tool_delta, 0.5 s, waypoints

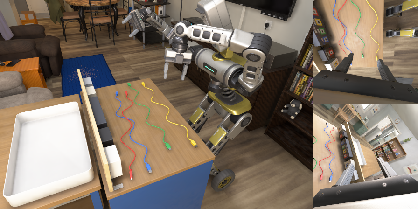R -158 345 1203, -45 22 -87, -40 -91 -3, 71. L 85 449 835, -11 99 -9, 99 12 7, 71. Base. Camera 1543, 1 59 81, 100 -1 0

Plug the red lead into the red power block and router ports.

R427494490437497579489 L459460546508491435489
